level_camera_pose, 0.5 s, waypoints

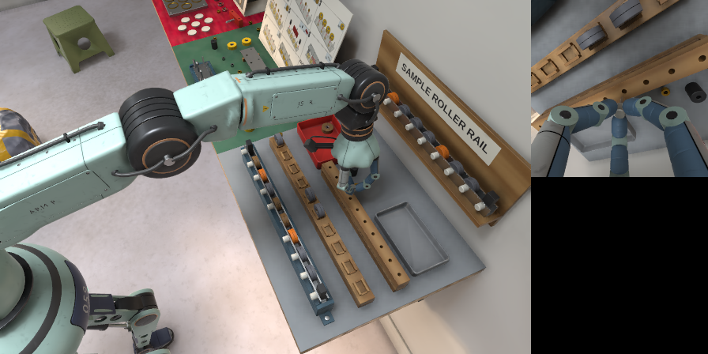R 159 682 457, 7 98 -18, 63 9 77, 8, tips 0 -11 146, 10 6 146, -10 6 146. Base. Camera 778, -4 81 58, 100 5 0
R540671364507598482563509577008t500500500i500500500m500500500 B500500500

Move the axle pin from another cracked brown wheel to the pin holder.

R540672364507598483563509577000t500512494i484492490m515491490
